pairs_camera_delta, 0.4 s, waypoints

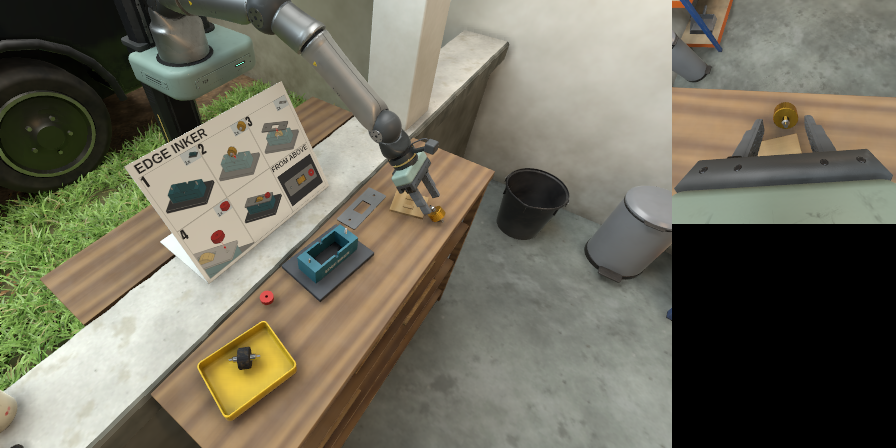R 238 -58 953, 56 74 37, -48 66 -58, 56. Base. Camera 732, 0 -66 -75

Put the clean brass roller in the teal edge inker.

position x=+19 y=+28 z=+13 rotation rx=-0.9 ry=+0.7 rz=-2.0 grip=-8 | base forward=+0 left=+0 turn_left=+0.0
